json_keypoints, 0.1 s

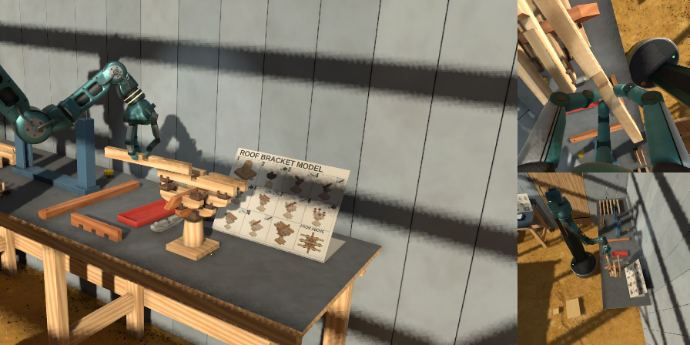R 479 250 300, 2 -4 -100, -98 -18 -1, 17, tips 0 -13 150, 22 13 153, -11 6 150. Base. Camera 867 -1171 696, -2 96 -29, 100 4 7
{"arm": {"points": [477.3, 255.1, 419.4, 497.8, 253.3, 299.7, 461.1, 246.8, 299.3], "thumb": [0.0, -13.4, 149.5], "index": [21.8, 12.6, 152.6], "middle": [-10.6, 6.1, 149.8]}, "base": [0.0, 0.0, 0.000]}

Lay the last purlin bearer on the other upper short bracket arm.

{"arm": {"points": [531.8, 240.9, 419.2, 546.2, 235.4, 299.7, 523.9, 233.6, 299.2], "thumb": [0.0, -9.9, 147.9], "index": [6.5, 3.4, 145.4], "middle": [-2.3, 0.8, 145.3]}, "base": [0.0, 0.0, -0.001]}
